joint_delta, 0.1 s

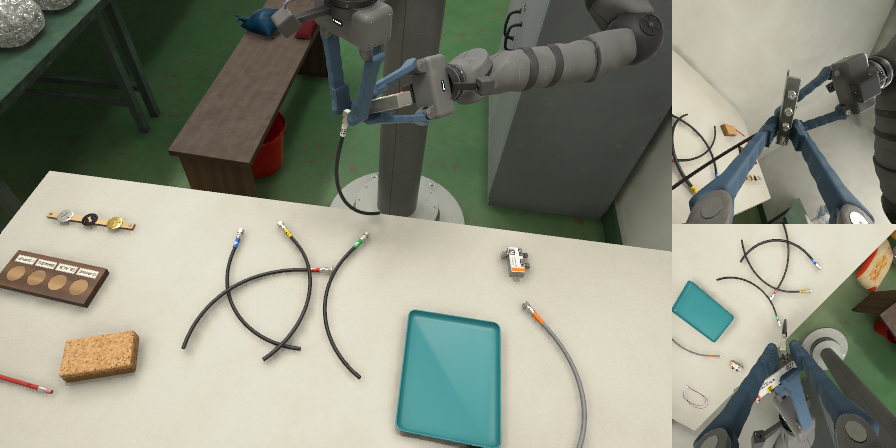R joints 93 9 -69 55 130 -139 -43, 661 -73 300, 4 -3 -100, -64 -77 -1, 18. L joints 54 33 -75 106 -48 -35 -5, 635 -43 287, 73 -63 25, -54 -31 78, 16. Camera 1228 13 753, -61 -13 -78, -16 99 -4

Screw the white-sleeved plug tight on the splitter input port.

R498499496498502499505500 L433480583491488566658484
